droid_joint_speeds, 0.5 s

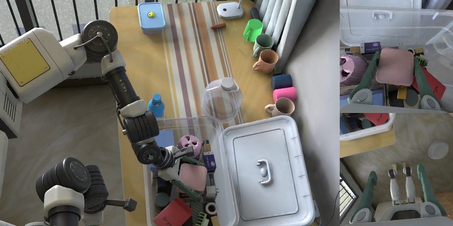R joints 164 4 -95 111 -73 34 -160, 429 1 311, 0 0 -100, 0 -100 0, 124. L joints -45 147 66 106 -45 -35 -38, 735 172 131, 68 -15 -72, -21 -98 0, 94. Torso joints 294. Camera 532 -353 1475, 8 50 -86, 100 -6 6

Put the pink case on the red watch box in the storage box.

[0.00, 0.00, 0.00, 0.00, 0.00, 0.00, 0.00, 0.00, 0.00, 0.00, 0.00, 0.00, -0.01, 0.00, 0.00, 0.13, 0.000]
